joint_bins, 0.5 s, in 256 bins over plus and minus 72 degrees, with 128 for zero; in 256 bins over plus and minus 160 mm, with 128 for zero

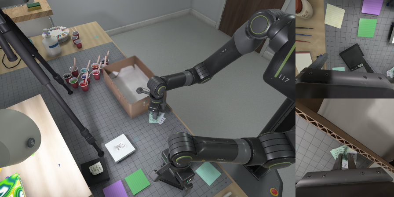R joints 13 27 94 28 -106 55, 465 -374 14, -1 0 -100, -76 -65 0, 16. L joints 53 -20 54 -7 -106 25, 599 -44 118, 0 0 -100, 0 -100 0, 110. Torso joints 725. Camera 806 134 802, -34 -59 -73, -86 50 0

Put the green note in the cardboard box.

128 128 129 128 128 128 25 128 128 128 128 128 128 255 128
